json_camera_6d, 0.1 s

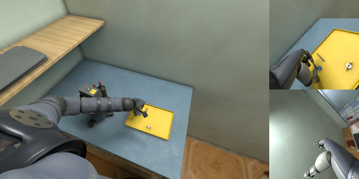R 488 -77 19, 20 -71 67, 96 29 2, 96, tips 15 -12 123, 21 106 124, 4 106 125, -13 107 122, -28 104 102. L 31 142 842, 0 65 76, -58 62 -53, 15, tips 17 -26 106, 17 -68 107, 6 -44 74, -10 -40 66, -21 -39 60. Base. Head 31 50. Camera 1599, 0 -65 -76
{"right": {"position": [0.488, -0.077, 0.019], "rotation": [0.212, -0.641, -0.738, 0.956, 0.292, 0.021], "gripper": 0.096, "thumb": [0.015, -0.012, 0.123], "index": [0.021, 0.106, 0.124], "middle": [0.004, 0.106, 0.125], "ring": [-0.013, 0.107, 0.122], "little": [-0.028, 0.104, 0.102]}, "left": {"position": [0.031, 0.142, 0.842], "rotation": [0.818, 0.436, -0.375, -0.575, 0.623, -0.530], "gripper": 0.015, "thumb": [0.017, -0.026, 0.106], "index": [0.017, -0.068, 0.107], "middle": [0.006, -0.044, 0.074], "ring": [-0.010, -0.040, 0.066], "little": [-0.021, -0.039, 0.060]}, "base": [0.000, 0.000, 0.000], "head": [0.539, 0.869]}

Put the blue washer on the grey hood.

{"right": {"position": [0.488, -0.077, 0.019], "rotation": [0.212, -0.641, -0.738, 0.956, 0.292, 0.021], "gripper": 0.096, "thumb": [0.015, -0.012, 0.123], "index": [0.021, 0.106, 0.124], "middle": [0.004, 0.106, 0.125], "ring": [-0.013, 0.107, 0.122], "little": [-0.028, 0.104, 0.102]}, "left": {"position": [0.032, 0.145, 0.845], "rotation": [0.818, 0.436, -0.375, -0.575, 0.623, -0.530], "gripper": 0.015, "thumb": [0.017, -0.026, 0.106], "index": [0.017, -0.068, 0.107], "middle": [0.006, -0.043, 0.075], "ring": [-0.010, -0.041, 0.065], "little": [-0.021, -0.039, 0.059]}, "base": [0.000, 0.000, 0.000], "head": [0.537, 0.869]}
